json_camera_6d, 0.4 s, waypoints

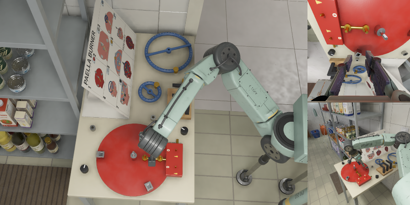R -8 128 1283, -2 4 100, -100 -2 -2, 37. Camera 1323, 3 -44 -90
{"arm": {"position": [-0.008, 0.128, 1.283], "rotation": [-0.018, 0.999, -0.040, -1.000, -0.019, -0.023], "gripper": 0.037}}

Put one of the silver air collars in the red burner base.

{"arm": {"position": [-0.001, 0.046, 1.369], "rotation": [-0.015, 0.999, -0.048, -1.000, -0.016, -0.021], "gripper": 0.037}}
